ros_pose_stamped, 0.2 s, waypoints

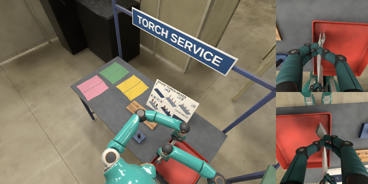R 297 21 996, 0 2 -100, 1 100 2, 0, tips 0 1 143, 12 12 146, -12 13 144. L 478 19 996, -1 0 -100, -1 -100 0, 0, tips 0 -5 141, 12 -16 145, -12 -17 146. Base. Camera -2 -24 2166, 42 40 -82, 70 -72 0
right_pose: {position: {x: 0.2967, y: 0.0214, z: 0.9959}, orientation: {x: 0.006, y: 1.000, z: 0.008, w: 0.001}}
right_gripper: {position: 0.0000}
right_thumb: {thumb_x: 0.0000, thumb_y: 0.0005, thumb_z: 0.1426}
right_index: {index_x: 0.0115, index_y: 0.0119, index_z: 0.1462}
right_middle: {middle_x: -0.0115, middle_y: 0.0134, middle_z: 0.1438}
left_pose: {position: {x: 0.4781, y: 0.0191, z: 0.9962}, orientation: {x: 1.000, y: -0.006, z: -0.003, w: 0.001}}
left_gripper: {position: 0.0000}
left_thumb: {thumb_x: 0.0000, thumb_y: -0.0047, thumb_z: 0.1415}
left_index: {index_x: 0.0115, index_y: -0.0165, index_z: 0.1448}
left_middle: {middle_x: -0.0115, middle_y: -0.0167, middle_z: 0.1457}
base: {forward: 0.0000, left: 0.0000, turn_left: 0.000}

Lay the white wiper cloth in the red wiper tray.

right_pose: {position: {x: 0.2971, y: 0.0037, z: 0.9869}, orientation: {x: 0.006, y: 1.000, z: 0.008, w: 0.001}}
right_thumb: {thumb_x: 0.0000, thumb_y: 0.0187, thumb_z: 0.1300}
right_index: {index_x: 0.0115, index_y: -0.0075, index_z: 0.1374}
right_middle: {middle_x: -0.0115, middle_y: 0.0022, middle_z: 0.1392}
left_pose: {position: {x: 0.4785, y: 0.0014, z: 0.9872}, orientation: {x: 1.000, y: -0.006, z: -0.003, w: 0.001}}
left_thumb: {thumb_x: 0.0000, thumb_y: -0.0205, thumb_z: 0.1311}
left_index: {index_x: 0.0115, index_y: -0.0025, index_z: 0.1396}
left_middle: {middle_x: -0.0115, middle_y: 0.0011, middle_z: 0.1387}
base: {forward: 0.0000, left: 0.0001, turn_left: 0.000}
